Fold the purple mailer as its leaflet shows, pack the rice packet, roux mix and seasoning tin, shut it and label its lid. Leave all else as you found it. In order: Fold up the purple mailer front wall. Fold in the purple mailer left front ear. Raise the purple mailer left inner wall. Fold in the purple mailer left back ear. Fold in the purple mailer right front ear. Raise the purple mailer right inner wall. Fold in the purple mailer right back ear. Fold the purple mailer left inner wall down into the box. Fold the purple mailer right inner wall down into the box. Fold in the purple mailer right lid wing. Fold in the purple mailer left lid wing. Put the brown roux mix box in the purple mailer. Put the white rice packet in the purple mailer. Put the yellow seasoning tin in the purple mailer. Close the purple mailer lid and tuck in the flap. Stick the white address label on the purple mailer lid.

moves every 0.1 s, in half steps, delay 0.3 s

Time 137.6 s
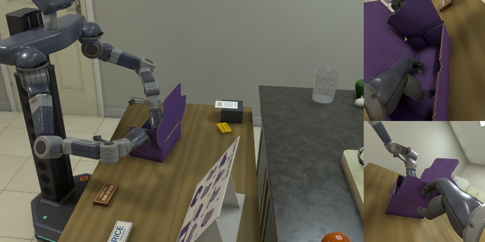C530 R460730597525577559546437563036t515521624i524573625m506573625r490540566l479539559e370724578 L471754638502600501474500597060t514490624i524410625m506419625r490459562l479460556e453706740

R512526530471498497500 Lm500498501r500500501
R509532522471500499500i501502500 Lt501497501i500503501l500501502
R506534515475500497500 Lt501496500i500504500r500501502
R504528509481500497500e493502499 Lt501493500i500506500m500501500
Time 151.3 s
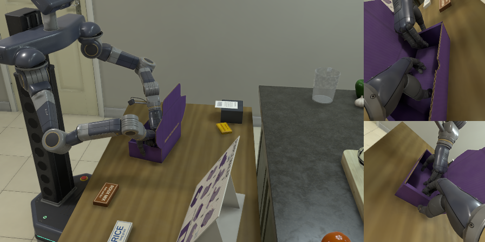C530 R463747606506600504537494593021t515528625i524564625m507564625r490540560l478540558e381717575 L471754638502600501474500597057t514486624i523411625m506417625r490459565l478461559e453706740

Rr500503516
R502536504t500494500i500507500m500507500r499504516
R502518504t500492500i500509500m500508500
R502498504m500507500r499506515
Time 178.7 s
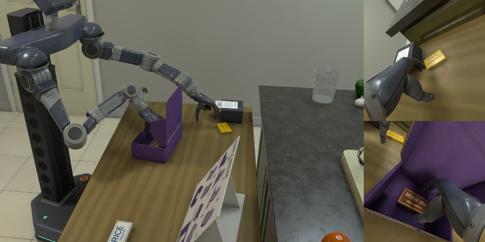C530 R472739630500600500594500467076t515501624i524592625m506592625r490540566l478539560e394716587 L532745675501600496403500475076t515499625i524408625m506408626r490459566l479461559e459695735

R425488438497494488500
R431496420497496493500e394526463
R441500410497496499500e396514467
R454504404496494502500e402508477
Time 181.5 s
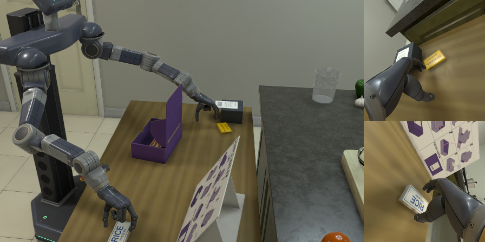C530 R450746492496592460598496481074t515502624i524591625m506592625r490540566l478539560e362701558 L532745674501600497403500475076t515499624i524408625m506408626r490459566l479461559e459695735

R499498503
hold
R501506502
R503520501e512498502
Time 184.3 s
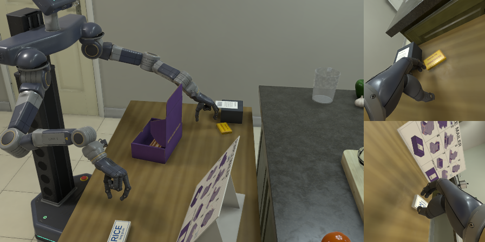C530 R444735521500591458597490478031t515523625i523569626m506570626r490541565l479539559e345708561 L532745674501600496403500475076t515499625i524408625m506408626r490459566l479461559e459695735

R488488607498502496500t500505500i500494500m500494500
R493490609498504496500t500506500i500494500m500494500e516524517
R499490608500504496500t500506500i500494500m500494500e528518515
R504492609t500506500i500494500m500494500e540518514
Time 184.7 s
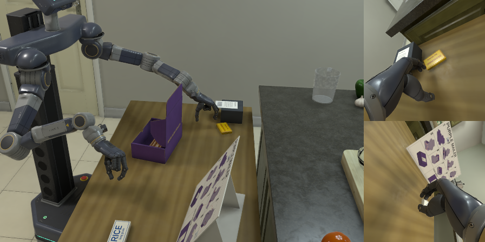C530 R441732544503590457596485476018t515530625i523562626m506563626r490540566l479539559e341716566 L532745674501600496403500475076t515499624i524408625m506408626r490459566l479461559e459695735

R507494607499502498500t500506500i500494500m500494500e555516512
R514496607498504496500t500506500i500494500m500494500e567512511
R517498605t500506499e577510514
R520500606499502498500t500507498i499495498m500496498e586506519
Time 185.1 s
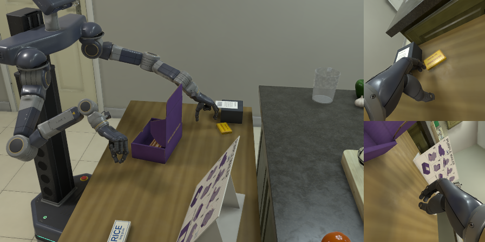C530 R441730568505590457595482474004t515536625i524555626m506556626r490540566l479539559e346721570 L532745675501600496403500475076t515499625i524408625m506408626r490459566l479461559e459695735

R522500606499504498500t501510496i499494497m500495497r500500497l500500498e592502525
R525500604i499495498l501500497e598498533
R533502601500502500500t500504499i499498499m500498499r500500497e599496541
R542502597501502502500r500500497l501500498e600488550
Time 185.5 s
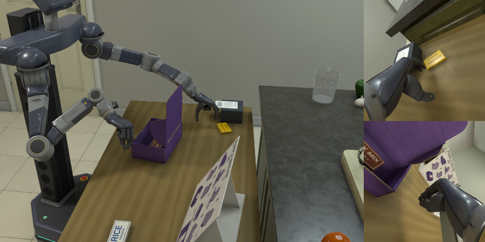C530 R445729591506589455594479472000t515542624i524550626m506551625r490540566l479539559e362723574 L532745675501600496403500475076t515499624i524408625m506408626r490459566l479461559e459695735

R553504593502500504500l500500498e596482556
R560506588503500507500r500501498l500501498e589476559
R565508584504500509500e582472564
R562506572503498507500i500497499e567472559
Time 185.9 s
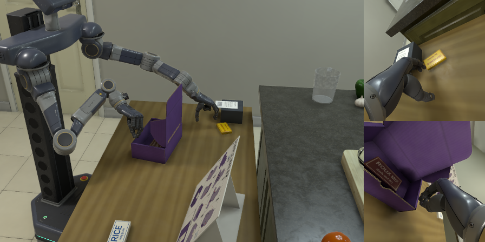C530 R454730613505589456593480470000t515542624i523551625m506551625r490540562l479540556e384722583 L532745675501600496403500475076t515499624i524408625m506408626r490459566l479461559e459695735

R550504559502498506500
R531502539
R513500516
R501500502502498499500
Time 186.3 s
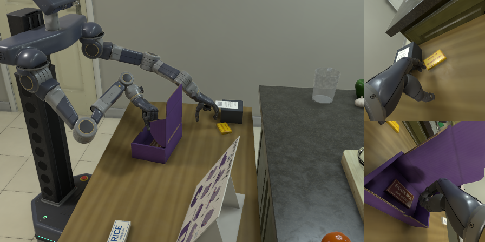C530 R467732630499590457594487469000t515542624i524551625m506551625r490541560l479540554e402716596 L532745675501600496403500475076t515499625i524408625m506408626r490459566l479461559e459695735

hold
hold
R497498499500500500500
R494498496i499498500
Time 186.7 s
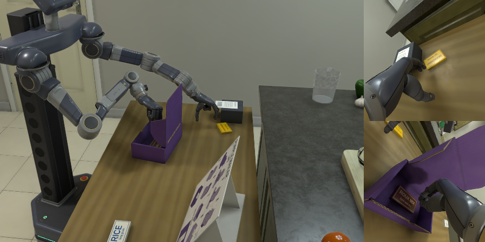C530 R470732633498591458594488470000t515542624i524551625m506551625r490541560l479540554e406714601 L532745675501600496403500475076t515499624i524408625m506408626r490459566l479461559e459695735

R474496485503500497500t500493501i501508502m500509502r500500501l500500501
R450494468508498493500t500474502i501526503m501524503r500500502l501498503
R431492448511498491500t500467501i501539500m500534501r499500504l500498503
R423492432511496491500t500467499i500531499m500532499l500498503e414538438
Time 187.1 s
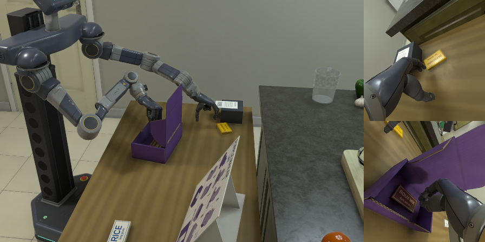C530 R469732633498591458595488470000t515542624i524551626m506551625r490541560l479540554e405714601 L532745675501600496403500475076t515499624i524408625m506408626r490459566l479461559e459695735

R434494417515496494500i498515497l500500502e401534437
R450498404516494498500i499508497r500500502e392530447
R464500396515494500500l500501501e392526458
R471502393513494501500i500504499r500499501e399518470
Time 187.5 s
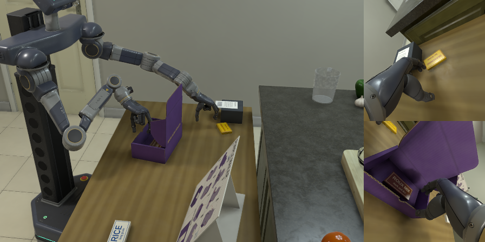C530 R455731621506594466594484471062t515509625i525586627m507586626r490541564l479538558e391722590 L532745675501600496403500475076t515499624i524408625m506408626r490459566l479461559e459695735

R477506391513494501500e410512481
R479508390512496502500e421508487
R483510390510496503500e437500489
R488512391510496503500e450494488
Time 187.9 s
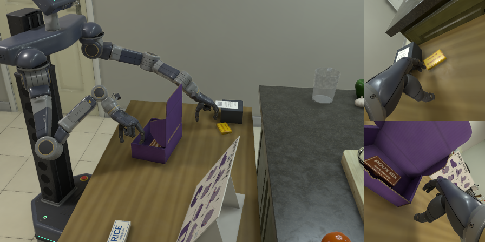C530 R448731599507597478596487474074t515502624i524591625m507591626r490541566l478539559e368727581 L532745675501600496403500475076t515499624i524408625m506408626r490459566l479461559e459695735

R489516390510496503500
R490516392508494503500
R493518393505494502500
R495518394505496502500
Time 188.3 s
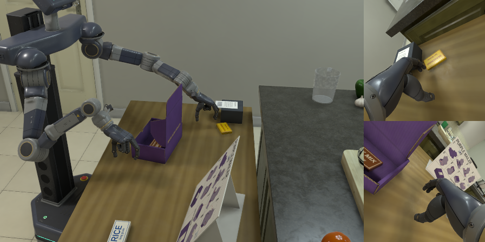C530 R445734575506599486597491476074t515502624i524591625m507591626r490540566l478539559e353728578 L532745675501600496403500475076t515499624i524408625m506408626r490459566l479461559e459695735

R496520396505496502500e499472470
R495520394505496502500e503466466
R495518394505496502500
R498518395505496502500
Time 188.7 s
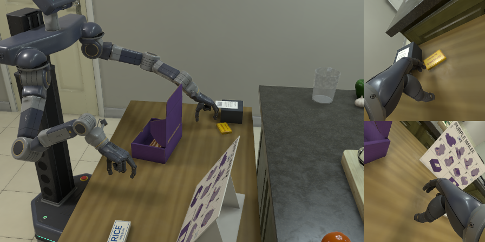C530 R444738551504600492598495480074t515502624i524591625m507591626r490540566l478539559e349724574 L532745675501600496403500475076t515499624i524408625m506408626r490459566l479461559e459695735

R496520396505496502500
R497520398505496502500
R497516413503496503500
R495512435503496501500
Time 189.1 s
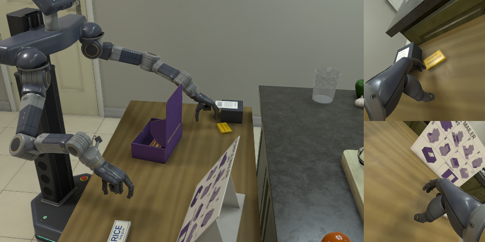C530 R444743528502600497599498483074t515502624i524591625m507591626r490540566l478539559e351717567 L532745674501600496403500475076t515499624i524408625m506408626r490459566l479461559e459695735

R495506467
R496500491
hold
R499498503
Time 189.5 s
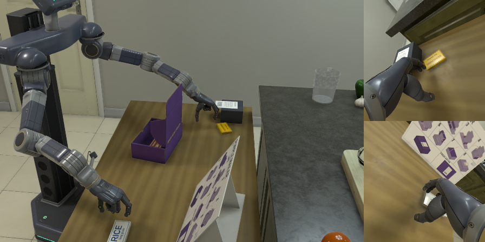C530 R443746510501600501599500486074t515502624i524591625m507591626r490540566l478539559e359708561 L532745674501600497403500475076t515499624i524408625m506408626r490459566l479461559e459695735

hold
hold
R500500504
hold
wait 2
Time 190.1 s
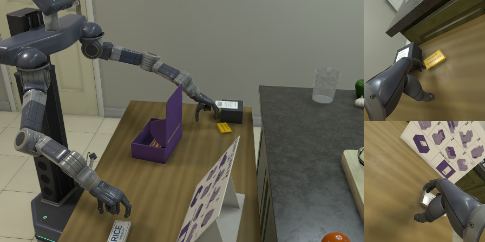C530 R443746510501600500599499486074t515502624i524591625m507591626r490540566l478539559e360707561 L532745674501600497403500475076t515499625i524408625m506408626r490459566l479461559e459695735

L497498503
L497498508 B501498500
L496500512 B503496500
L495500515 B505495500
L493500516 B506493500
R501498502 L493500520 B507491500
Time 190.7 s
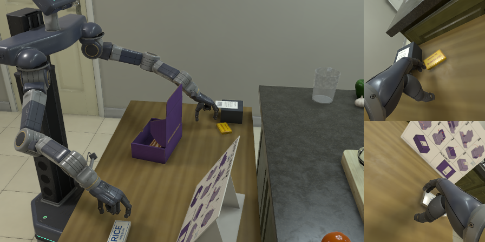C530 R443746510501600500599499486074t515502624i524591625m507591626r490540566l478539559e360707561 L532745675501600496403500475076t515499625i524408625m506408626r490459566l479461559e459695735

L491498525 B507490500
L490498528 B508490500
L491498530 B509489500
L491500530 B510488500
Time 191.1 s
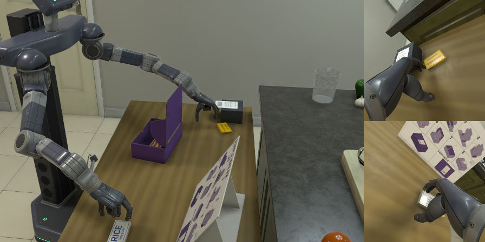C530 R445746506501600500599499486074t515502624i524591625m507591626r490540566l478539559e361707557 L532745675501600496403500475076t515499624i524408625m506408626r490459566l479461559e459696735

L491500530 B510488500
L491498530 B509488500
L491498530e492498523 B509488500
L490500528 B508489500
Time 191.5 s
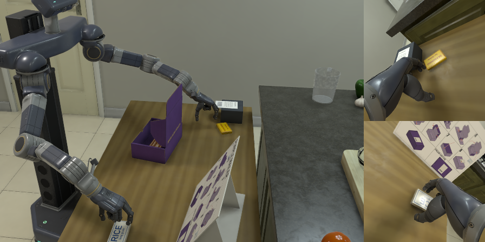C530 R446746500501600500599499486074t515502624i524591625m507591626r490540566l478539559e363707551 L532745675501600496403500475076t515499624i524408625m506408626r490459566l479461559e459698735

L491498525 B508491500
L492500523 B507492500
L495500519 B506493500
L495500515 B504494500
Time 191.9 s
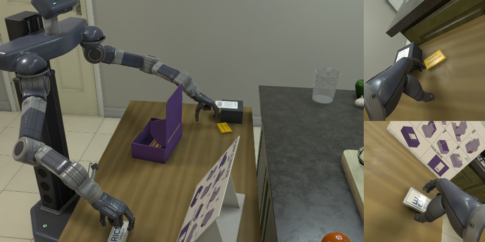C530 R448746494501600500599499486074t515502624i524591625m507591626r490540566l478539559e364707545 L532745674501600496403500475076t515499624i524408625m506408626r490459566l479461559e458698734

L496498510 B503496500
hold
hold
hold
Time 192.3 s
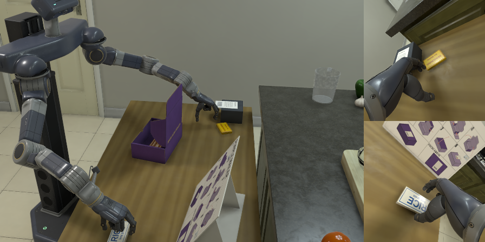C530 R450747490501600500599499486074t515502624i524591625m507591626r490540566l478539559e366707541 L532745674501600496403500475076t515499625i524408625m506408626r490459566l479461559e458699734

hold
hold
R498502501
R499514503
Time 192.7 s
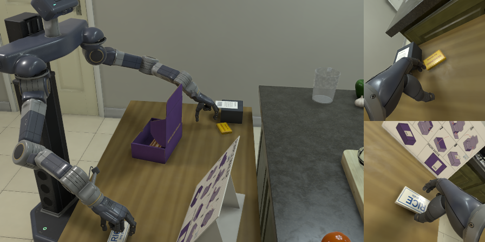C530 R450746490501600500599499486074t515502624i524591625m507591626r490540566l478539559e366707541 L532745674501600496403500475076t515499624i524408625m506408626r490459566l479461559e458699733

R500528504500498500500t500504500i500496500m500496500
R502534504t500505500i500495500m500495500
R501532502t500505500i500495500
R498520501t500505500i500495500m500495500
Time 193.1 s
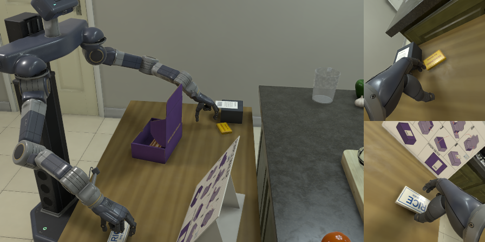C530 R450748490501600500599499486074t515502624i524591625m507591626r490540566l478539559e366708541 L532745674501600496403500475076t515499625i524408625m506408626r490459566l479461559e458699733

Rt500504500i500495500m500495500
Rt500504500i500495500m500495500
Rt500504500i500495500m500495500
Rt500504500i500495500m500495500
